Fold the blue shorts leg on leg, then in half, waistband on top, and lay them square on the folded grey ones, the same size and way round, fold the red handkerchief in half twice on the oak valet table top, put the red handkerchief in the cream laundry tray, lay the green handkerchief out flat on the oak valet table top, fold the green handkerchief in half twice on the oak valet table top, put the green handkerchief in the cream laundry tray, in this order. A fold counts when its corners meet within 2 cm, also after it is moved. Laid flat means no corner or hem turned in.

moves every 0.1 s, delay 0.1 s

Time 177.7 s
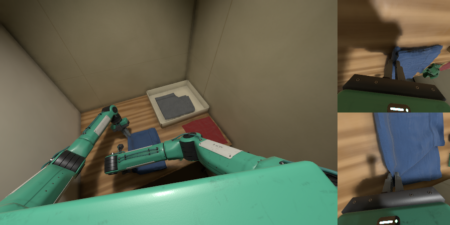C551 R448699306518596524593476529008e527625305 L432699356539586467591470529008e404626284 E491552

R516478508500500498500e512492516 L515478508499499502500
R516479509 L515479509500499502500
R517480510500499499500 L516480509500499502500
R518481510 L516480509500499502500
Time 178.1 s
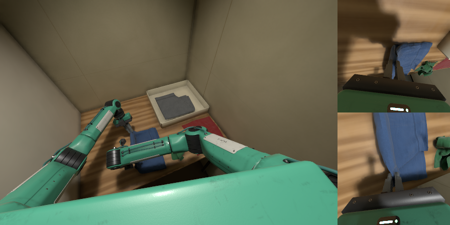C551 R455689310519595524592474529008e535622312 L438689360536587467592473530008e405625287 E491552

R519482510500498500500 L516481509500498501500
R519482511500498500500 L515481510500498500500
R518482512499498500500 L514482510500498500500
R517482511499498500500 L514481510500498501500
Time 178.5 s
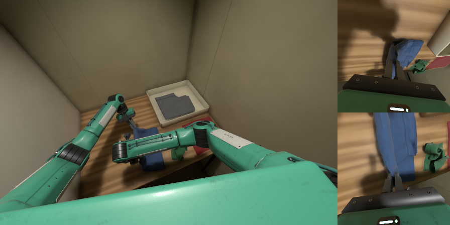C551 R462682315518595524591475532008e543619318 L444682365536587467591474533008e408623291 E491552

R517482511 L514481510500498501500
R517481511500498500500e517488513 L513481510500498501500
R517481511499497501500 L512481510500497501500
R517481511499497501500 L511480510500497500500
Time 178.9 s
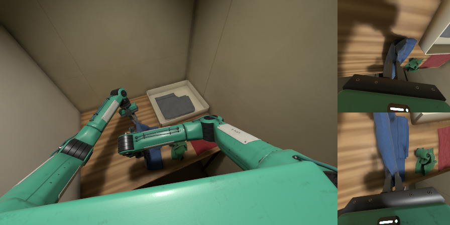C551 R468674320517596523590476536008e551615323 L449675369536588468590476536008e411620295 E491552

R516482512499497500500 L511481510499497500500
R516482513500497500500 L510481510500496501500
R516482513500496500500 L510481510500496501500
R516482512499496500500 L508482509500496501500
